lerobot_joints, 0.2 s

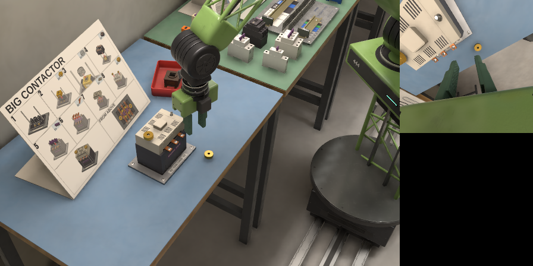R joints -12 38 98 0 44 82, 857 167 123, 0 0 -100, -95 -33 0, 35. Torso joints 629. Base. Camera 1154 1017 1024, -24 -66 -71, -94 34 1
{"j1.pos": -11.7, "j2.pos": 38.1, "j3.pos": 98.2, "j4.pos": 0.3, "j5.pos": 43.6, "j6.pos": 82.4, "grip.pos": 33, "t1.pos": 629.4, "forward.pos": 0.0, "left.pos": 0.0, "turn_left.pos": 0.0}

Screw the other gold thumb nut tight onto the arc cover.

{"j1.pos": -12.2, "j2.pos": 38.5, "j3.pos": 102.1, "j4.pos": 0.0, "j5.pos": 39.3, "j6.pos": 64.1, "grip.pos": 33, "t1.pos": 629.4, "forward.pos": 0.0, "left.pos": -0.2, "turn_left.pos": 0.0}
